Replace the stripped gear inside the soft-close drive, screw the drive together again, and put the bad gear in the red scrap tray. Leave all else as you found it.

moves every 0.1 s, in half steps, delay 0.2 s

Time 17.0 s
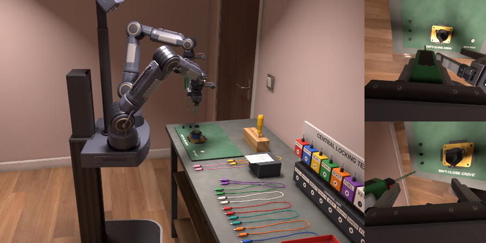C522 R517659705489582556517557420110e484579611 L513638723501600500520500402042e438565745

hold
R502498482
R507500462497500499460
R514502436490500499460
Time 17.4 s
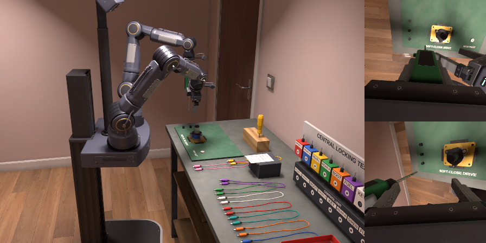C522 R517659704489582556516557420110e484579611 L513638723501600500520500402042e438565745

R519506419482500498460 L499498496
R524508408473500496500 L513502487
R525510407467498493500 L530510473
R527510409464498492460 L551524457
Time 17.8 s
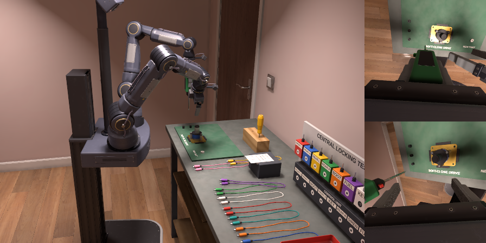C522 R520660691490587549517550415103e481577607 L513639723501600500520500402042e438565745

R527512409464500492468 L560542449
R527510409464500492500 L553564456
R527508409464500492500 L535578470500500500500
R524506415467500493500 L514570489
